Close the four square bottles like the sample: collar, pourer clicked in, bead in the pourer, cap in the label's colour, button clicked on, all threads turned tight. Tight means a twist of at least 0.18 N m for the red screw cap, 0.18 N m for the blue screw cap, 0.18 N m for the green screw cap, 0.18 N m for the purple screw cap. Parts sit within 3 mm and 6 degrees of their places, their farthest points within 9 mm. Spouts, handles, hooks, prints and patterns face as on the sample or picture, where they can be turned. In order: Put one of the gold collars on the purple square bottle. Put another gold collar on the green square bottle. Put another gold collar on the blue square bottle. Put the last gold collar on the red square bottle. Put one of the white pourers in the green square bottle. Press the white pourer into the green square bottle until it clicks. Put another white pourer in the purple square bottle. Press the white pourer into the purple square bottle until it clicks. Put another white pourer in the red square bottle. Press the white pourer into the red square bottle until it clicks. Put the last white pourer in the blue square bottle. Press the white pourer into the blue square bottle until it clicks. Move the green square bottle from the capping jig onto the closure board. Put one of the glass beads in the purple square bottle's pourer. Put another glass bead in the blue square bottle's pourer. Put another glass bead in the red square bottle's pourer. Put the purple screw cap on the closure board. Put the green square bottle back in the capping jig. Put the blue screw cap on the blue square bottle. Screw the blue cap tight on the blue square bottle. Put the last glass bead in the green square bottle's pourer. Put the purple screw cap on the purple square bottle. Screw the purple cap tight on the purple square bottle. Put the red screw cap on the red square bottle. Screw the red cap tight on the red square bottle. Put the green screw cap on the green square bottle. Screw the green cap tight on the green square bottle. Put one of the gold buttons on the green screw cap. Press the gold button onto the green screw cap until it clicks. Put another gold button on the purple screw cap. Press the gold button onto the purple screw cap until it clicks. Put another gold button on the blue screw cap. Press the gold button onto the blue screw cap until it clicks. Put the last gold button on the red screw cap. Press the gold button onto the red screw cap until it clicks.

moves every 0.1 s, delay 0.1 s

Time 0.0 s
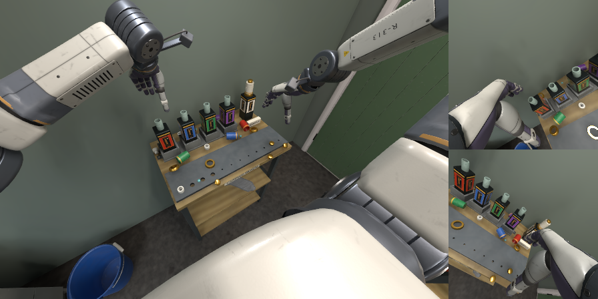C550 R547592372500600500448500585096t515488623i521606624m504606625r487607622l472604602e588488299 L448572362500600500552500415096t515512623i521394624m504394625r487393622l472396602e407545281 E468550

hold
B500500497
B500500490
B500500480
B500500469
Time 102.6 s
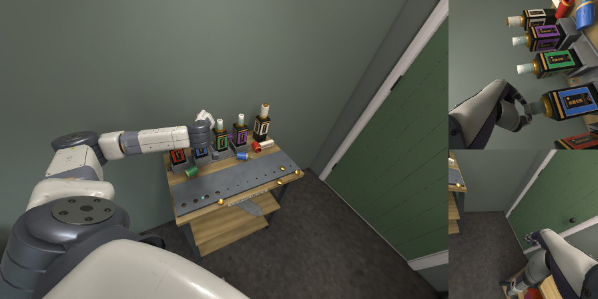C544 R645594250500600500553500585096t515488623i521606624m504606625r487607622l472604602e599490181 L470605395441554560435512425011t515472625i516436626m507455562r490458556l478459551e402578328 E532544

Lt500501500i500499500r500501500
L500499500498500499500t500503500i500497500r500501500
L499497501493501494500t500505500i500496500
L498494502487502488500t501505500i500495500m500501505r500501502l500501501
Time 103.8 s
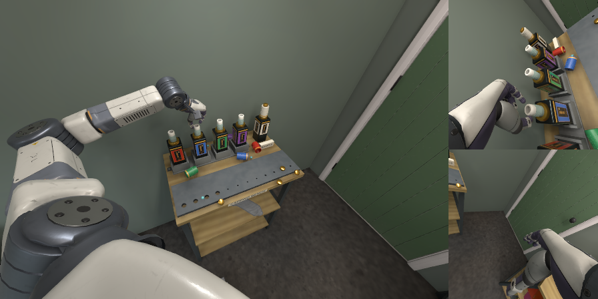C544 R645594250500600500553500585096t515488623i521606624m504606625r487607622l472604602e599490181 L468601396484597516435502424018t515477625i515429626m506457573r490459564l478460557e393565323 E532544

L498498502489500490500
Ll500500501
hold
hold
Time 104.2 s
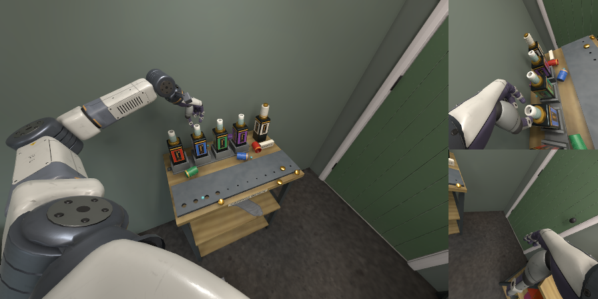C544 R645594250500600500553500585096t515488623i521606624m504606625r487607622l472604602e599490181 L468600396500600500435500424018t515477625i515429626m506457574r490459566l479460559e393565323 E532544

Lt500494500i500507500
hold
Lt500494500i500507500
Lt500495500i501507500
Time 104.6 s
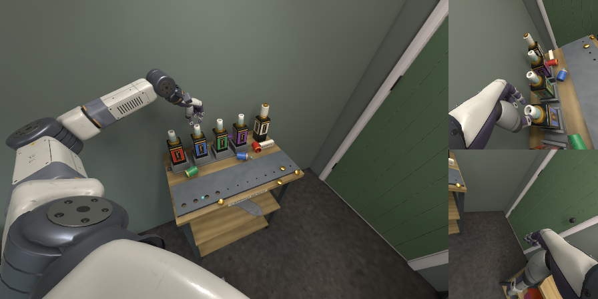C544 R645594250500600500553500585096t515488623i521606624m504606625r487607622l472604602e599490181 L468600396500600500435500424012t515472625i515434626m506457574r490459566l478460559e393565323 E532544

Lt500496500i501507500
Lt500495500i501507500
Lt500495500i501507500
Lt500495500i501507499
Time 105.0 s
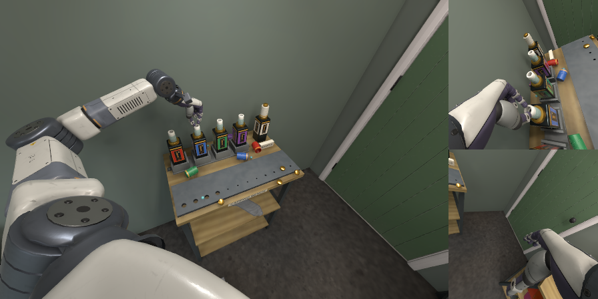C544 R645594250500600500553500585096t515488623i521606624m504606625r487607622l472604602e599490181 L468600396500600500435500424002t515467625i516443626m506457574r490459566l478460559e393565323 E532544

Lt500495500i500505499
Lt500495500
L500504500t500496500
L500511500t501491497i502509497m500500499r500500499
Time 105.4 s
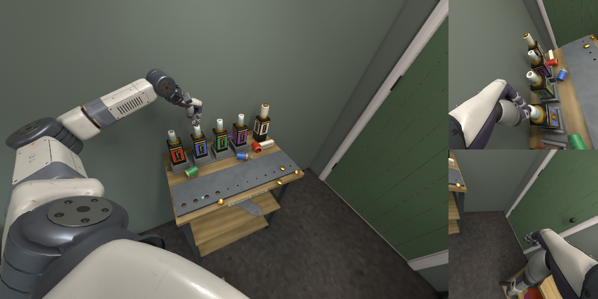C544 R645594250500600500553500585096t515488623i521606624m504606625r487607622l472604602e599490181 L468600396500600500435500424000t515461625i517448626m506457574r490459566l478460559e393565323 E532544

L500515500t502481492i504520492m500500497r500500497l501500498
L500518500t502481492
L500522502t503475488i505525487m500500497r500500497l501500497
L500525503t504480492i504519491m500500497r500500497
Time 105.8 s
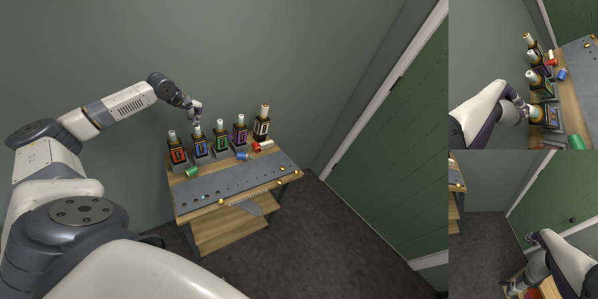C544 R645594250500600500553500585096t515488623i521606624m504606625r487607622l472604602e599490182 L468602397500600501435501424000t513460624i517451625m506457572r490459564l479460558e392565324 E532544

L501524503m500500497r500500497l500500498
Li504520491m500500497r500500497l500500498
L501519504t505479492i504521490m500500497r500499498
L501511504t505478491i504522489l500499498
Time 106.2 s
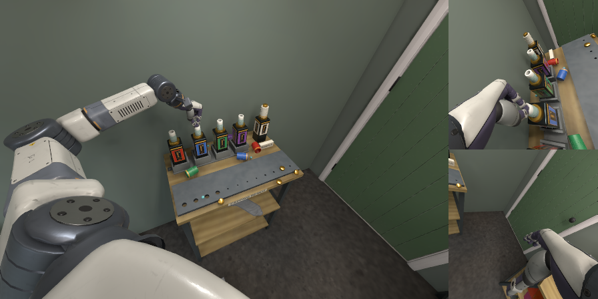C544 R645594250500600500553500585096t515488623i521606624m504606625r487607622l472604602e599490183 L468603398500600502435502424000t512459624i517451625m506457568r490460560l479460555e392565325 E532544

L501504504t505477490i504523488m500499498r499499499
L501498503t505475490i504523488r499499499
L501495502t505474488i504524487m500499499r500499499l500499499
Lt505473488i504525487m500500499r500499499
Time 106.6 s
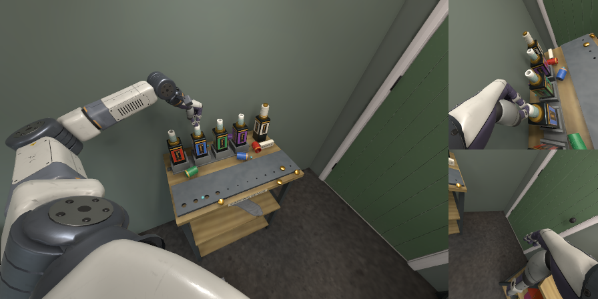C544 R645594250500600500553500585096t515488623i521606624m504606625r487607622l472604602e599490181 L468602396499600500435499424000t513460624i518452624m506456565r490458559l479459553e393565323 E532544

Lt505478491i503520490
Lt504492498i500505498m500500501r500500501l500501501
L499500500m500500503r500501502l501501502
Lt505485495i502511495m500501504r500501503l501501503
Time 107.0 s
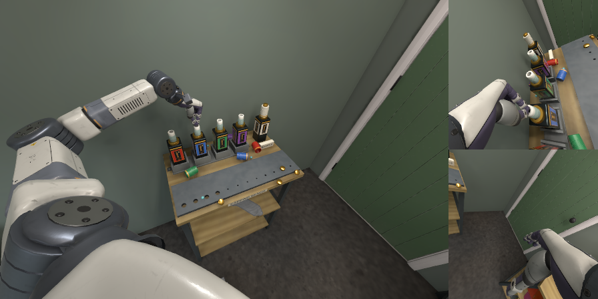C544 R645594250500600500553500585096t515488623i521606624m504606625r487607622l472604602e598490181 L468601397500600500435500424000t512460624i517452625m506456565r490458558l478459553e393565323 E532544

Lt506473489i505524488m500500501r500500501l500500501
L501498500t505477491i504521490m500500497r500499497l500499498
L502491501t504488495i502511495m500500497r500499497
L503484501t504498499i501502499m500500497r500499497l500499498
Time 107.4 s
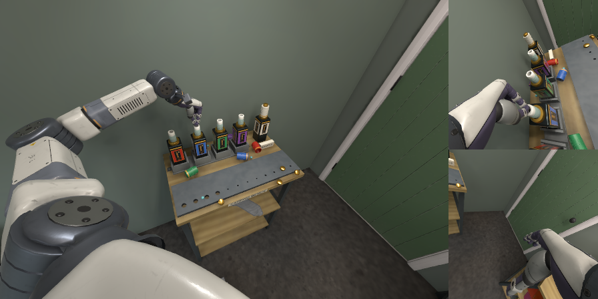C544 R645594250500600500553500585096t515488623i521606624m504606625r487607622l472604602e599490181 L468601396500600500435500424000t511457624i517451625m506456567r490458559l478459554e393565323 E532544

L502488501m500499498
L501495500t502498499i498502499m500500501r500500501l501500500
Lm500500503r500501502l501501502
Lr500501502
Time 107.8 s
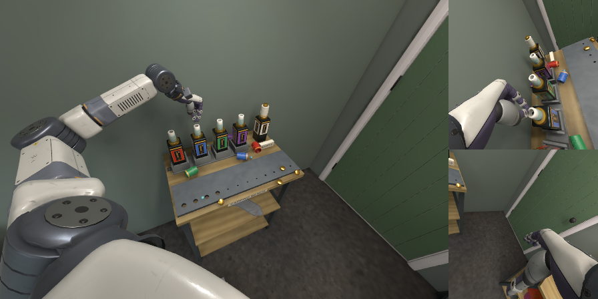C544 R645594250500600500553500585096t515488623i521606624m504606625r487607622l472604602e598490181 L469596397500600500435500424000t512459624i518449625m506455564r490457557l478458552e394565324 E532544

Lt502497499m500500502r500501502
Lt502499499i501501500m500501502
Lt501511502i500487503m500502512
Lt500527503i501466503m499492535r500500502l500500501
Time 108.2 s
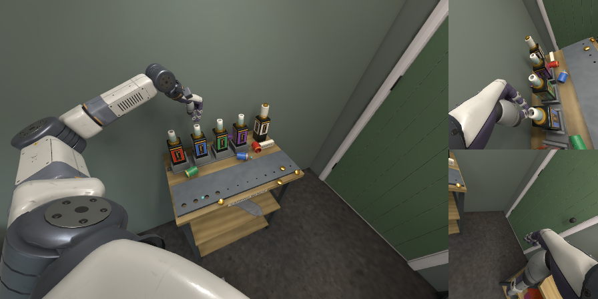C544 R645594250500600500553500585096t515488623i521606624m504606625r487607622l472604602e599490181 L469596397500600500435500424000t513460623i518448626m506457568r490459560l479459554e394565324 E532544

Lt501544501i504454500m499464552r499500503l501501502
Lt502539498i506460496m501444542r499500504l501502503
Lm501454519l500502503
Lt501513497i502491497m501476503r500500502l500501502
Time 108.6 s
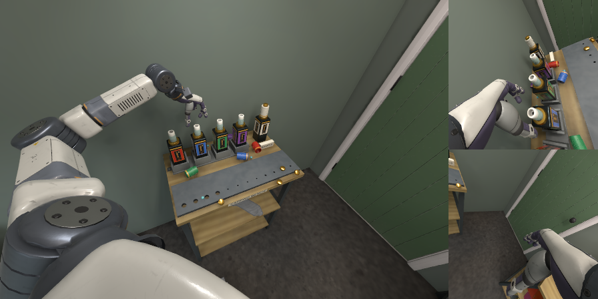C544 R645594250500600500553500585096t515488623i521606624m504606625r487607622l472604602e599490181 L469596397500600500435500424083t514504625i523399626m506414625r490459563l479461557e394565324 E532544

Lm500486500r500500502l500500502
hold
Lr500501501
L502500501t500488502i500511501m500511500
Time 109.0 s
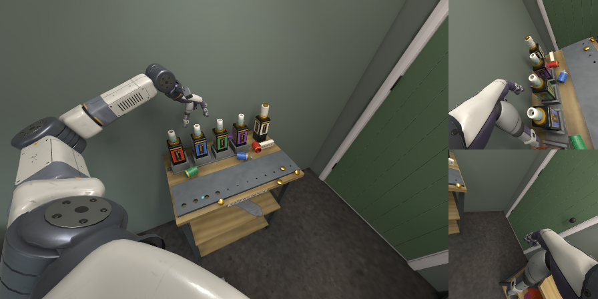C544 R645594250500600500553500585096t515488623i521606624m504606625r487607622l472604602e599490181 L469596397500600500435500424096t515513623i524397625m506394626r490459566l479461559e394566324 E532544

L504498502
L507497504500499500500t500486501i500510500m500511500
L509497504t500490500i500507499m500511500
L513497505t500490499i500509499m500511499
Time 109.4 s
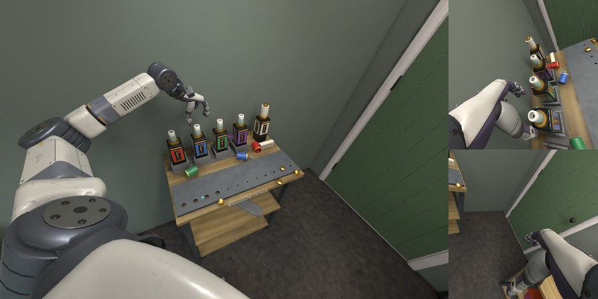C544 R645594250500600500553500585096t515488623i521606624m504606625r487607622l472604602e599490181 L471595398500600500435500424075t515498625i524409626m506407626r490460566l479461559e396567326 E532544

L515497507500499500500t500489500i500510500m500512500
L518498508t500489500i500512500m500512500e516506512
L520499509501498500500t500489500i500511500m500510500e518505513
L522500509t500498500i500501500m500501500e519506513
